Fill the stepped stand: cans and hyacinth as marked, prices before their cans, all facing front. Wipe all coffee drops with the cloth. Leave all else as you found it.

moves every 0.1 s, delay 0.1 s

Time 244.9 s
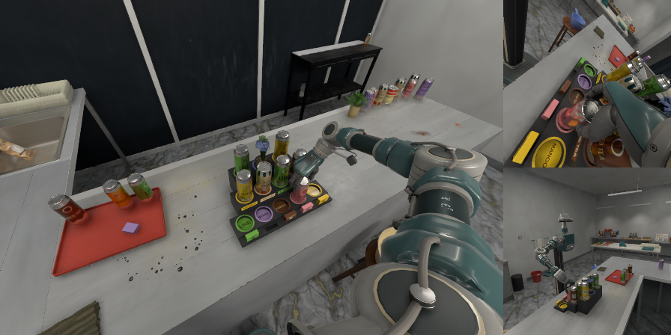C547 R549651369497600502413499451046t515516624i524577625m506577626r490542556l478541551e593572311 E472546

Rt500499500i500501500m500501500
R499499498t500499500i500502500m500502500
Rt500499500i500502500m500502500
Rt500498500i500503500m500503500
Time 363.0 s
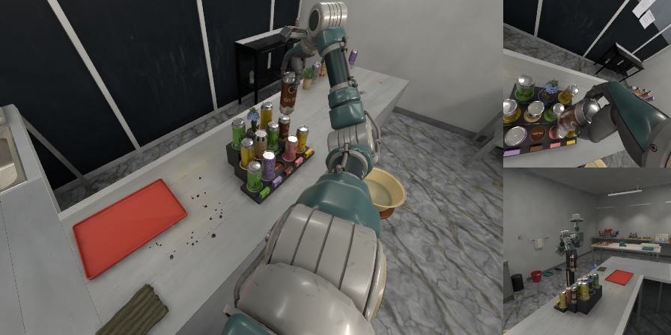C548 R533578420500600500465500594050t515513624i524578625m506578625r490543556l478542551e560579335 E440547

hold
hold
hold
hold
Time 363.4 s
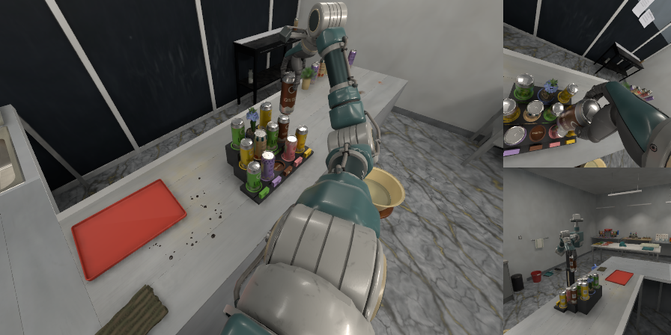C548 R533578420500600500465500594050t515513624i524578625m506578625r490543556l478542551e561579335 E440547

R500510494500496500500
R499523491500492500500
R498537488500488500500
R497542486500486500500t502522496i497487498m500489498
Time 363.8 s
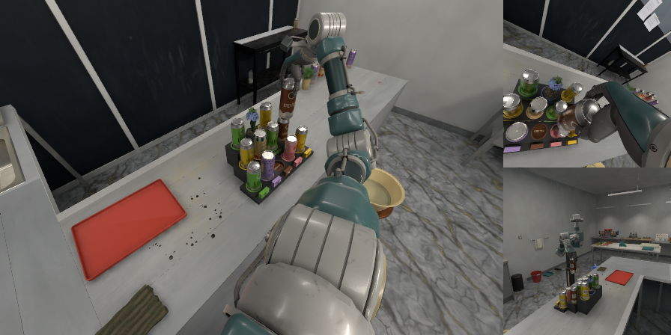C548 R533587418500600500456500590050t515513624i524578625m506578625r490543556l478542551e561586333 E440547

R496549484500484500500
R496551484500483500500
R497552485500483500500
R497552487500483500500e501522484
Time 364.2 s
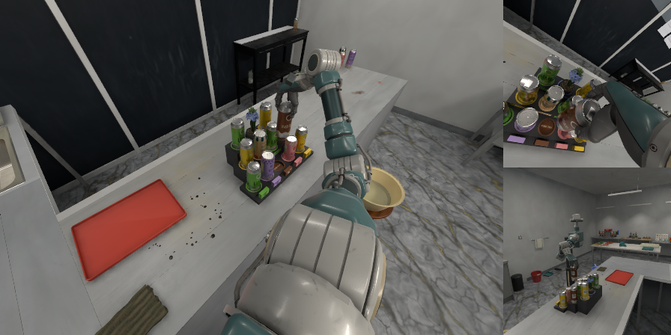C548 R532605413500600500439500579051t515512624i523578625m506578626r490543556l478542551e561596327 E440547

R498553489500483500500e501518486
R498553491500483500500e499514489
R499548494500485500500
R499542496500488500500
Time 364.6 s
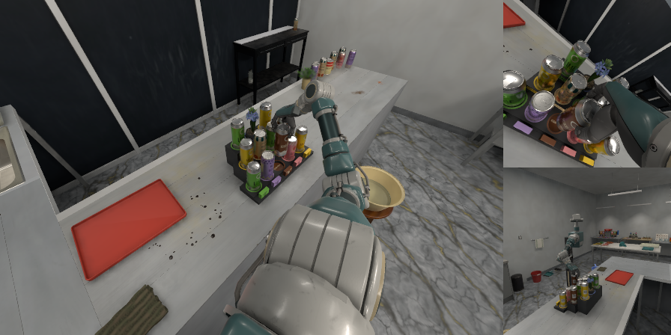C548 R531627410500600500422500562051t515512624i523578625m506577626r490543556l478542551e561605321 E440547

R500532497500493501500
R500523497
R500510498
R500502498
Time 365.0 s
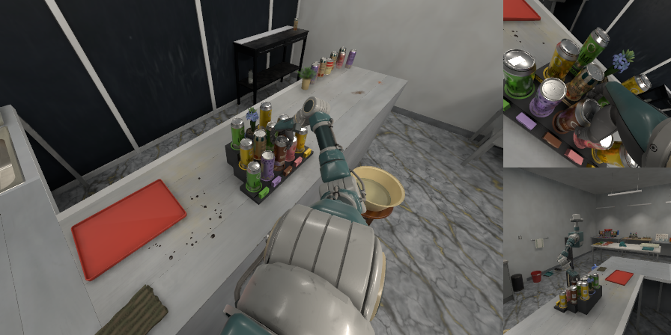C548 R531641409500600499417500555051t515512624i523578625m506577626r490543556l478542551e560609319 E440547

hold
hold
Rt500523497i499488499
R500498499501500499500
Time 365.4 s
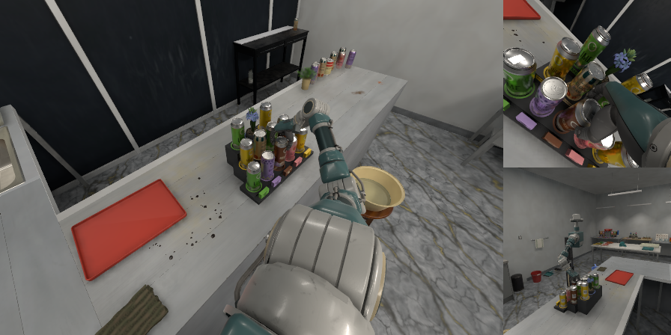C548 R531641409500600500417500555051t515512624i523578625m506578626r490543556l478542551e559609319 E440547

R500500499502500499500
R499503499502500500500
R500505499502500500500
R500507499
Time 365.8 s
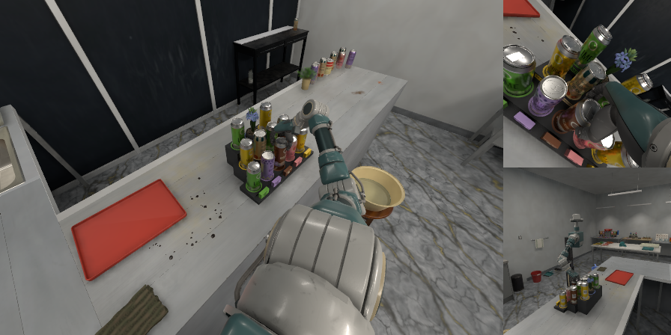C548 R531642410500600502417499555051t514512624i523578626m506578626r490543556l478542551e559610318 E440547

R500508498
R500509498
R500507498
R500505498
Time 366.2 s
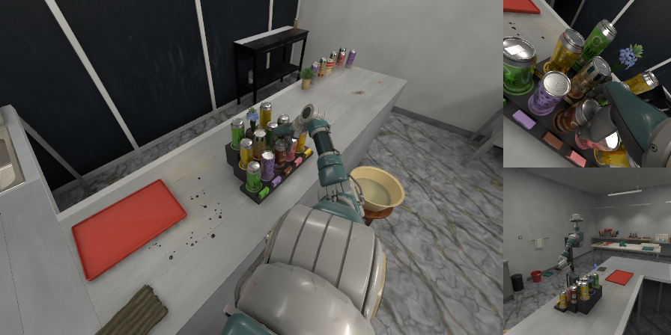C548 R531646410500600502417499555051t514512624i523578626m506578626r490543556l478542551e559611317 E440547

hold
hold
R500498499
hold
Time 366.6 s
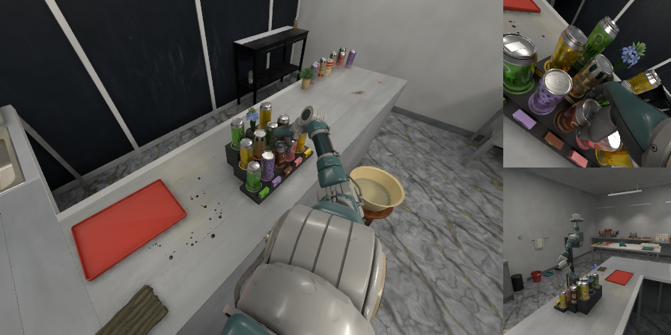C548 R531647410500600502417499555051t514512624i523578626m506578626r490543556l478542551e558612317 E440547

R500499498t501518498i499491499m501492498
R500499498t500506500i500497500m500497500
Rt500499500i500501500m500501500
Rt500499500i500501500
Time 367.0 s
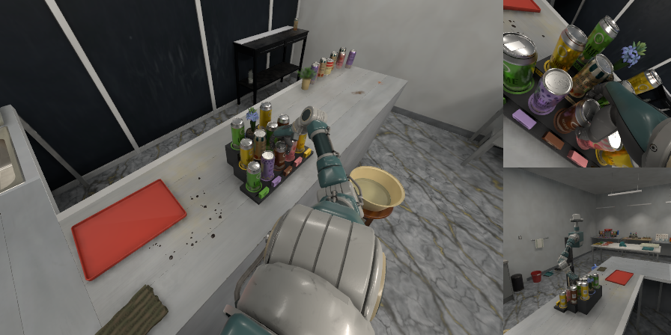C548 R531648410500600502417499555052t514511625i524579626m506578626r490543556l478542551e558612317 E440547

Rt500499500i500502500m500502500
Rt500498500i500502500m500502500
Rt500496500i500506500m500506500r500499501l500499501
Rt501497500r500499502
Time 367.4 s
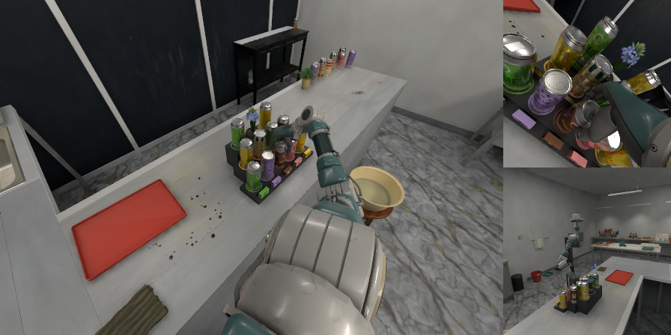C548 R531647410500600503417499555059t514508625i524582626m506582626r490543556l478542551e558611317 E440547

Rt501500500r500498506l501498505
Rr500499504l501499503
R500497498t501499500i500502500m500502500r500499507l501499506
R499487498r500499505
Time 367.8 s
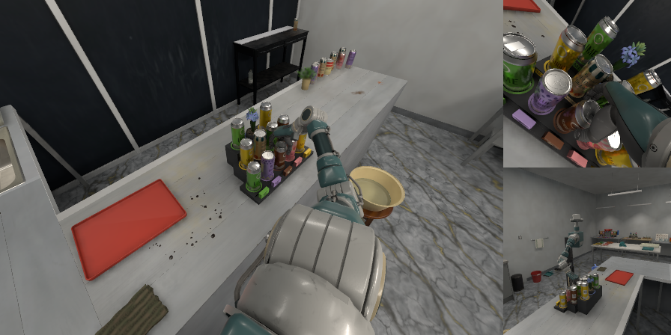C548 R531647410500600502417499555064t515507625i524586626m506586626r490541562l479540556e559611317 E440547

R499475499499500499500t500499500r500499503l500499504
R499462499499501499500r500500502
R499453498499502500500t500502500i500499500m500497500r500500501
R494448497500503500500t500504500i500497500m500495500
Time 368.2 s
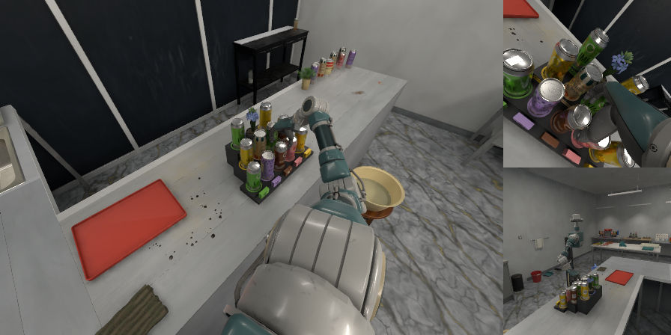C548 R530634410501600501417500556065t515506625i524587626m506586626r490540566l478539560e560607320 E440547

R486449495500504500500m500495500
R473457492500504500500t500504500i500497500m500494500
R462466489499504501500t500504500i500496500m500494500
R453479487499504501500m500494500
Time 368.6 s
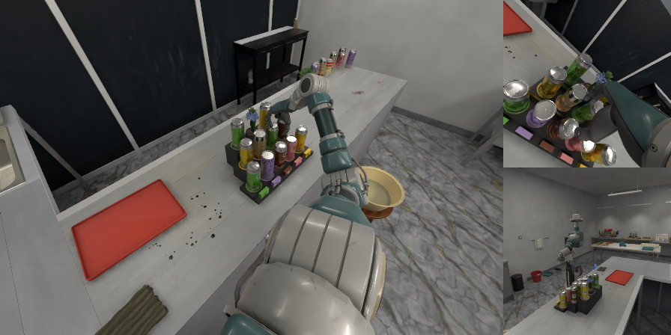C548 R521616407501600501421500561054t515511625i524583626m506579626r490540566l478539560e560603323 E440547

R448488487500504501500t500504500i500496500m500494500
R447494486500504500500t500504500i500495500m500494500
R447494485500504501500t500504500i500495500m500494500
R447495485499504501500t500504500i500494500m500494500
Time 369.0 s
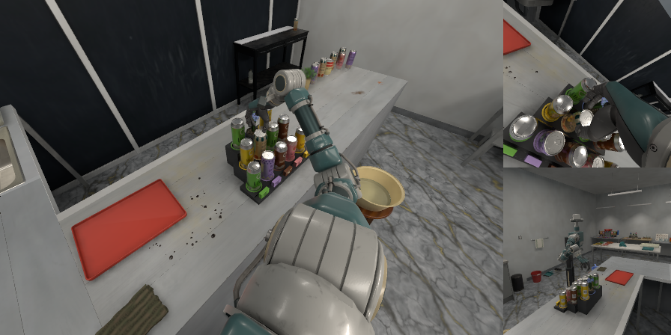C548 R500612402501600501425500566043t515516625i524577626m506571626r490540566l478539560e556604326 E440547

R448495486500504501500t500505500i500494500m500493500
R452495487500503501500t500505500i500493500m500493500
R458496488500503501500t500505499i500493499m500493499
R468496490t500505499i500493499m500493499
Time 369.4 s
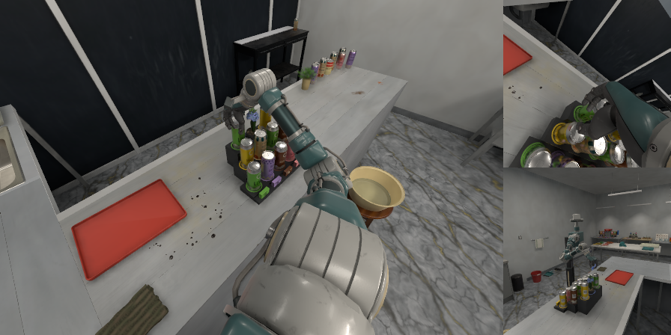C548 R480611396500600500428500569029t515522624i524569626m506562626r490540566l478539560e550602330 E440547

R478497493t500505500i500494500m500494500
R489498495m500495500
Rt499504500i500496500m500495500
R500499498t499505500i500494500m500494500
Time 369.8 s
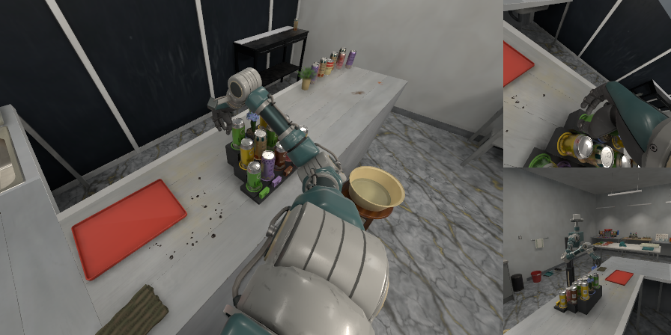C548 R474610395500600500428500570018t516526624i524563626m506556626r490540566l478539560e547601332 E440547

Rt500505500
Rt500505500i500495500
Rt500505500i500494500
Rt500505500i500494500
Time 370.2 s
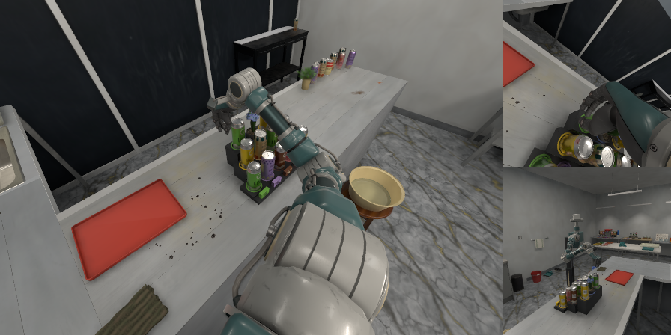C548 R474610395500600500428500570005t515533624i524556626m506551626r490540566l478539560e547601332 E440547

Rt500505500i500495500 B500500501
Rt500505500 B500500506
Rt500505500 B500500516
Rt500505500 B500500528
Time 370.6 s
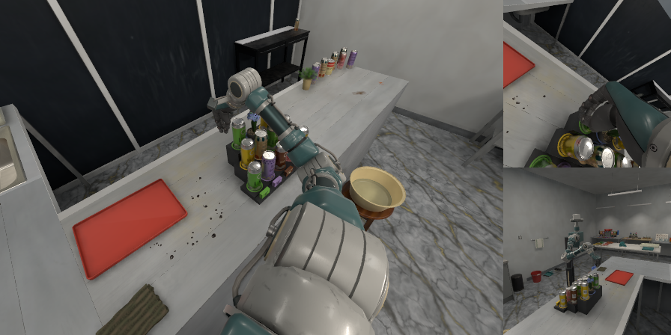C548 R474610395500600500428500570000t515538624i524551626m506551626r490540566l478539560e547601332 E440547

Rt500502499i499498499m500498499 B500500539
Rt501508497i498495498m500495498r500500499l501500499 B499500549
Rt502515494i498492497m499492496r500500497l501500497 B499500559
Rt501508497i499496498m499496498 B499500567
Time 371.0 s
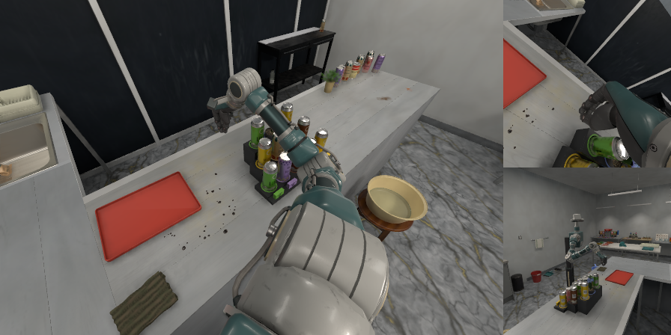C548 R474610395500600500428500570000t515542624i523549625m506549625r490540565l479539558e547601332 E440547

Rt500503499i500499499m500499499r500500497l501500497 B499500574
Rr500500497l500500497 B499500578
Rl500501498 B499500582
Rr500501498 B500500583
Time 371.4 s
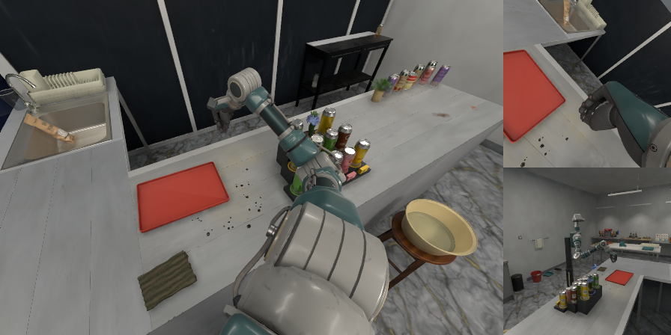C548 R474610395500600500428500570000t515541624i524550625m506550625r490540561l479539555e547601332 E440547

B499501583
B499501582
B499500578
B500500573
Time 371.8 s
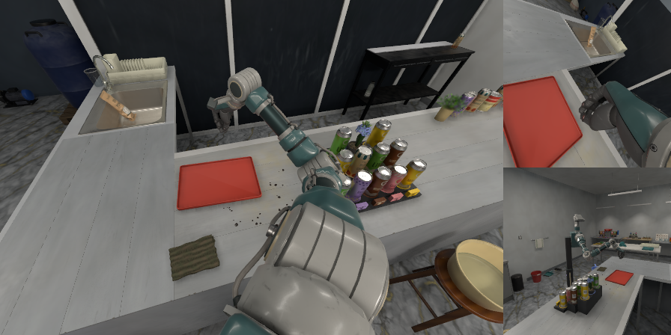C548 R474610395500600500428500570000t515541624i524550625m506550625r490541560l479540555e551601331 E440547

B499500566
B499500559
B499500550
B500500539
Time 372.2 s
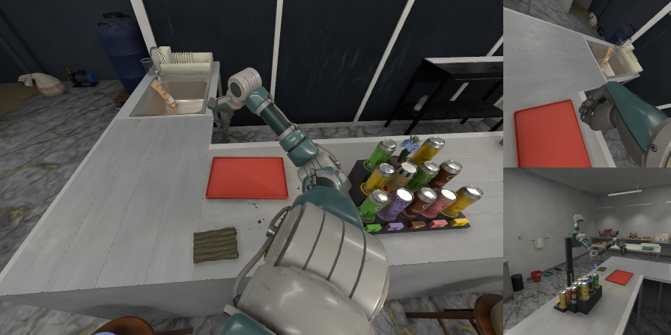C548 R474610395500600500428500570000t515541624i524550625m506550625r490541560l479540555e547601332 E440547

B500500528
B500500516
hold
hold
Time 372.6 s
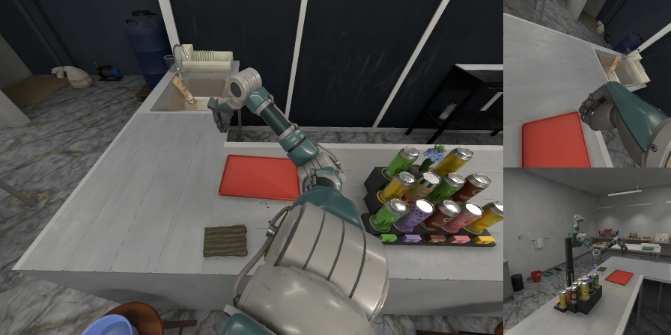C548 R474610395500600500428500570000t515541624i524550625m506550625r490541560l479540555e548601332 E440547

hold
hold
hold
hold
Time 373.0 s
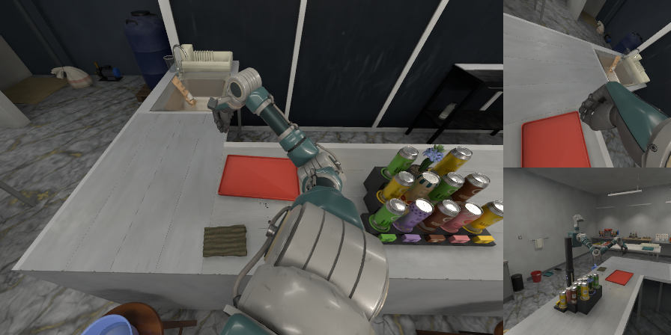C548 R474610395500600500428500570000t515541624i524550625m506550625r490541560l479540555e547601332 E440547

R501502498e500503500
R501508498e500509500
R501517498e500517500
R500523499e500522500
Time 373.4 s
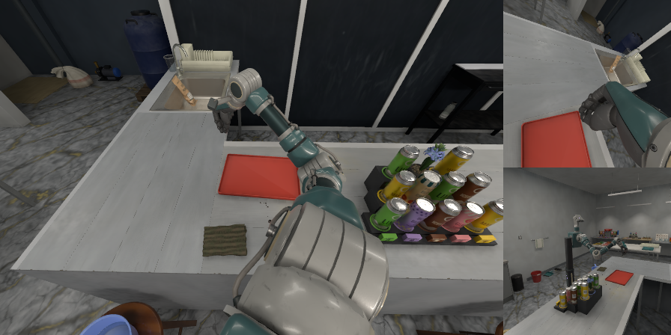C548 R474611395500600500428500570000t515541624i524550625m506550625r490541560l479540555e547600332 E440547

R500528499e500526498
R500525498e500524499
R501522498e500522500
R501520498e500521500
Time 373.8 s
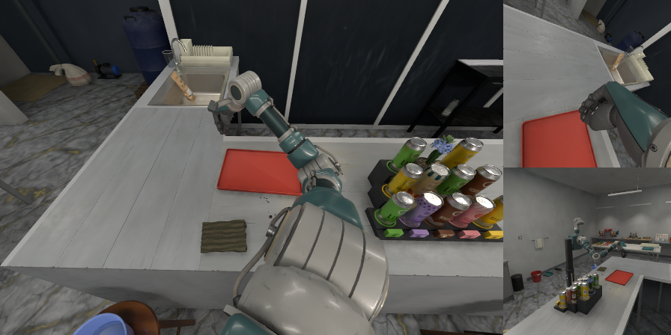C548 R474612395500600500428500570000t515541624i524550625m506550625r490541560l479540555e547602331 E440547

R501520498e500521500
R500520498e500521500
R500520498e500521501
R500520498e499521501
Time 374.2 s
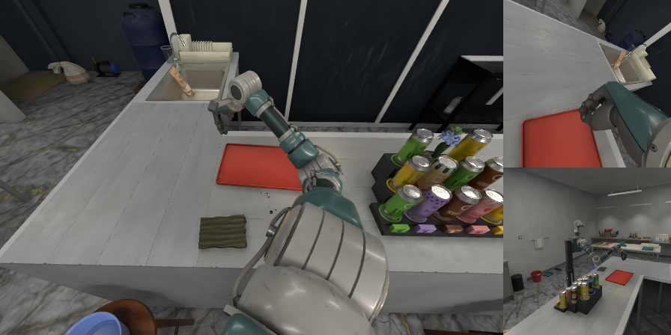C548 R474612395500600500428500570000t515541624i524550625m506550625r490541560l479540555e547602331 E440547

R501516498e499519502
R501509499e499514502
hold
hold
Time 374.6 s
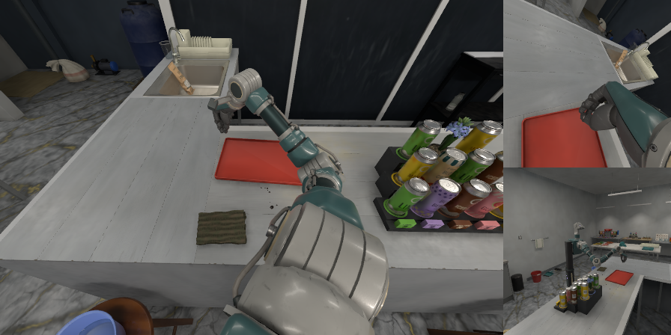C548 R474610395500600500428500570000t515541624i524550625m506550625r490541560l479540555e547601332 E440547

R500499498
hold
R500500498
R500505498
R501515499
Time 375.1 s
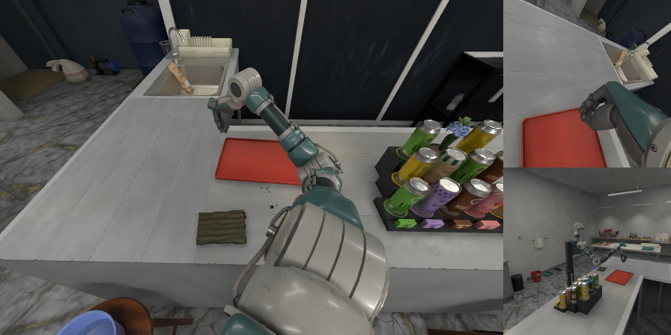C548 R474610395500600500428500570000t515541624i524550625m506550625r490541560l479540555e547601332 E440547

R502527499
R503536499
R503543499
R503548499
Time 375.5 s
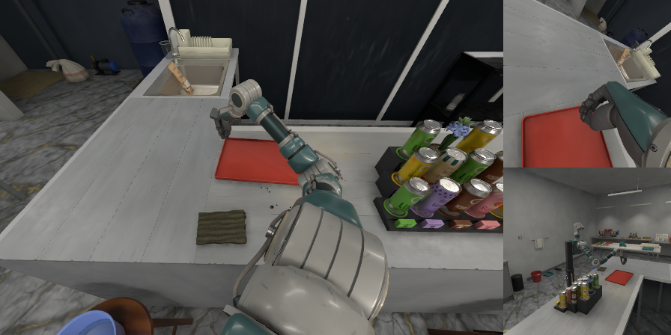C548 R474622395500600500428500570000t515541624i524550625m506550625r490541560l479540555e548607327 E440547

R502548499
R502545499
R502538499
R501530499
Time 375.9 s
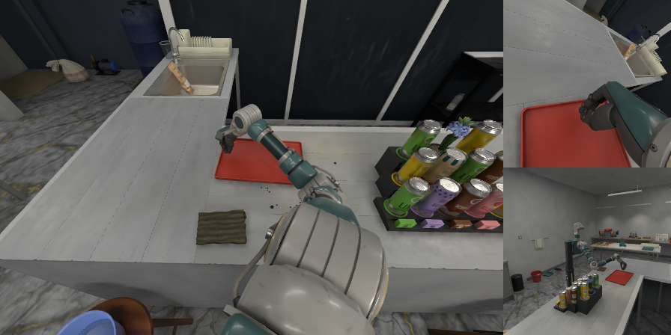C548 R475642395500600500428500570000t515541624i524550625m506550625r490541560l479540555e548614321 E440547

R495519499
R484509500
R471501500
R459501499t501510497i498495499m499495498r500500501
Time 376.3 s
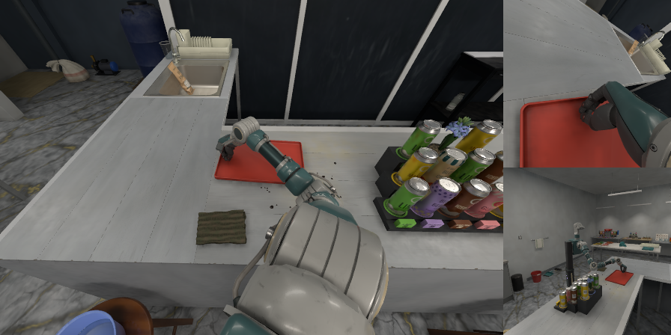C548 R471648396500600500428500570000t515541624i524550625m506550625r490541560l479540555e543616322 E440547

R451501498t502518493i497492497m499492496r500501499l500501499
R446501497r499501498l500501498
R445501496t503519492i498491496m499491495
R444501496r500501497l500501498
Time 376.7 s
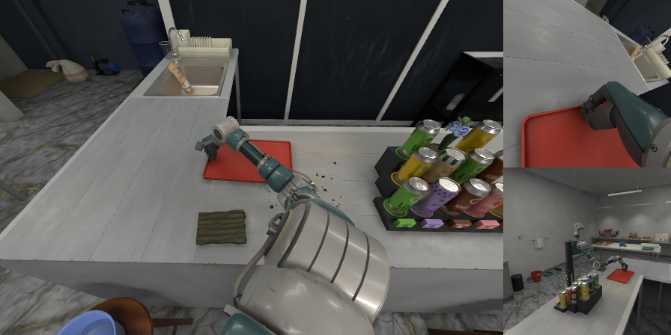C548 R451648395500600500428500570000t514543623i522549625m506549625r490542559l479541553e527616326 E440547

R445501496m500492495
R445501496r500501498
R445501496l500500499
R445501496i497492496
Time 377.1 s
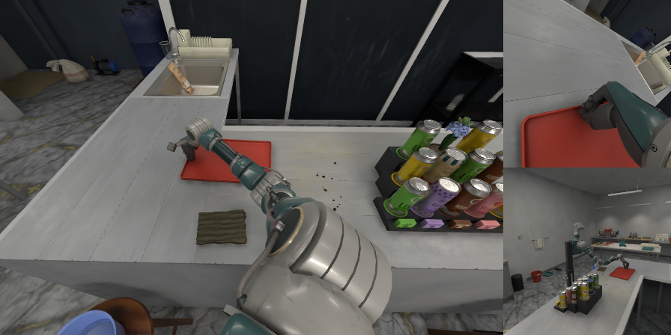C548 R429648394500600500428500570000t515544623i524548625m506549624r490543556l478542551e508614327 E440547

R446501496
R446502495
R447502495
R449502496
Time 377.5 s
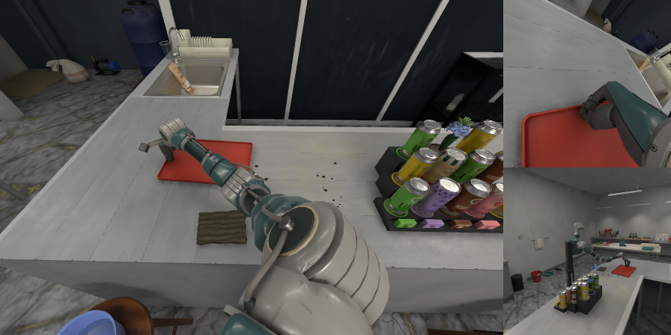C548 R407648393500600500428500570000t515544623i523548625m507549624r490543556l478542551e488607325 E440547

R456502496
R466502496500500500500
R479502497
R491502497
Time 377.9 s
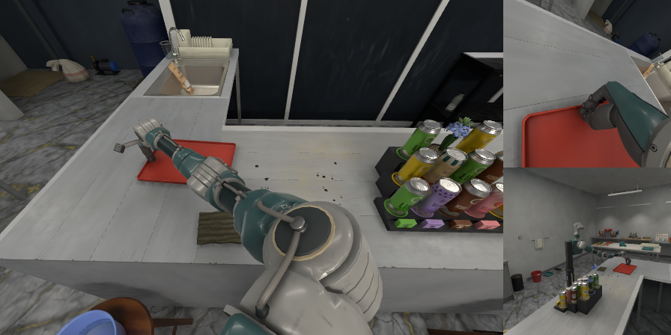C548 R391648392500600500428500569000t515544623i523548625m507549624r490543556l478542551e473595324 E440547

hold
hold
R503488498
R504475495
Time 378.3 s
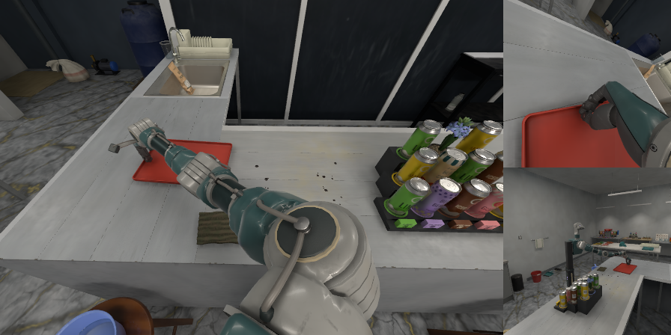C548 R389648392500600500428500569000t515544623i523549625m507549624r490543556l478542551e472594323 E440547

R501472482
R498480464
R494490450
R491496444
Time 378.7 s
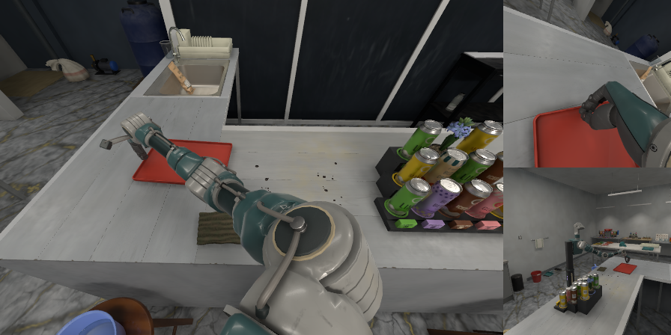C548 R389639382500600500428499570000t515544623i523549625m507549624r490543556l478542551e478604321 E440547

R490500441
R490500440
R492500441t502514494i498492497m499493496r500501499l500501499
R493500441t501505498i500497499m499498499r500501498l500501498
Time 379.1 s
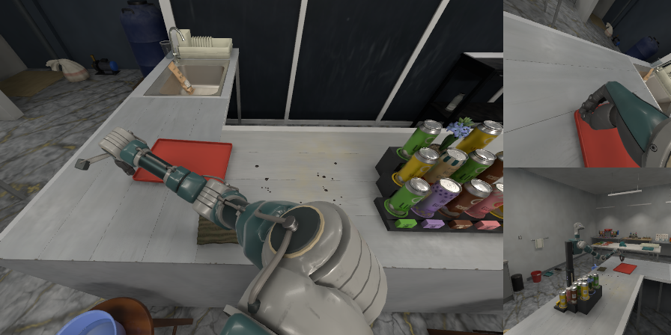C548 R386639362500600500428499570000t515544623i523549625m507549624r490543556l478542551e479611315 E440547

R495500441t501499499i501500500m499501500r500501499l500500499
R498499442r500499502l501499502e502513486
R502499441r500498504l501498504e505510491
R505499442e507507495
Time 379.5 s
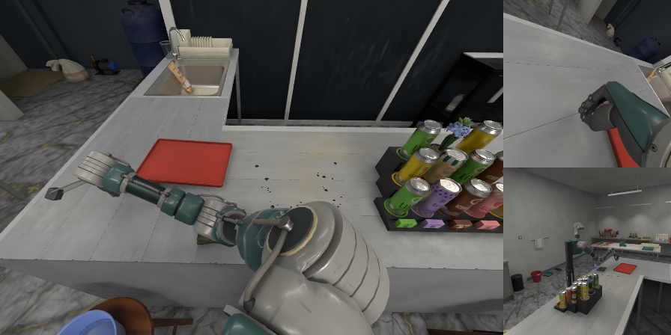C548 R385638338499600500428499570000t516542623i525550625m506550625r490543555l478542550e480619307 E440547

R507500441i499499500r500499503l501499503e506507494
R509500441e504506496
R511500442e503505496
R512499443t501502500e501503497
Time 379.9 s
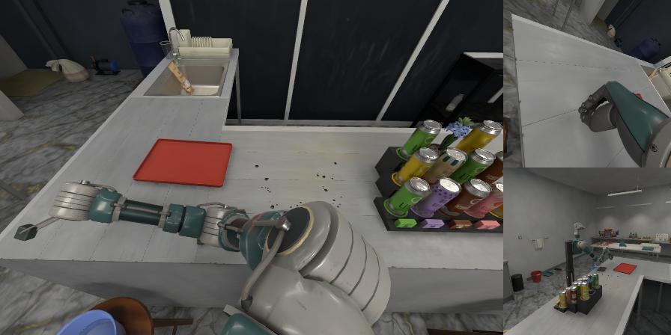C548 R388638312499600500428499570000t516542623i524550626m506550625r490541560l479540554e483623304 E440547

R514500443m500499500e500503495
R516500443e498506488
R517500443i499498499e498509480
R518500443e497510476
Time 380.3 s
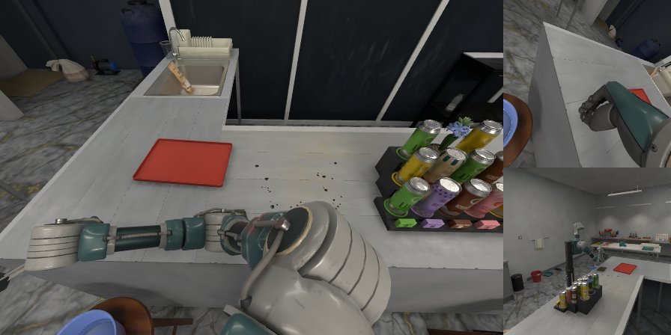C548 R395638289500600500428500570000t516542623i524550626m506549625r490541560l479540555e483625299 E440547

R520500443e497510475
R520500445
R519500450
R518500455
